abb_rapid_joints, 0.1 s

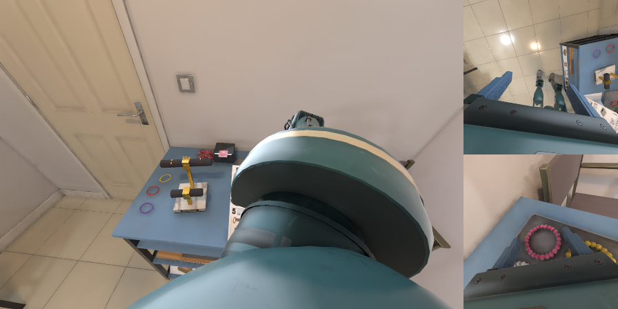R joints 40 78 -121 59 -129 45 151, 76 -806 28, -38 -72 -58, -88 47 0, 84. L joints 110 32 -80 68 99 -115 40, 527 218 500, 0 0 -100, 0 -100 0, 110. Torso joints 486. Base. Head -59 40. Camera 73 -73 644, 39 -66 -64, -86 -51 0
T_ROB_R: MoveAbsJ [40.2,78.3,-120.6,58.5,-128.6,44.9,150.6], vmax, fine, tool0;
T_ROB_R: g_MoveTo 84.0;
T_ROB_L: MoveAbsJ [109.8,31.7,-79.7,67.9,98.8,-115.3,39.8], vmax, fine, tool0;
T_ROB_L: g_MoveTo 110.0;
Set_torso [486.1];
Set_base [0.0,0.0,0.0];
Set_head [-59.2,39.6];

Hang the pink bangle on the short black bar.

T_ROB_R: MoveAbsJ [38.6,76.6,-120.8,55.7,-127.0,43.1,150.4], vmax, fine, tool0;
Set_base [0.0,-0.1,0.0];
Set_head [-59.1,39.6];
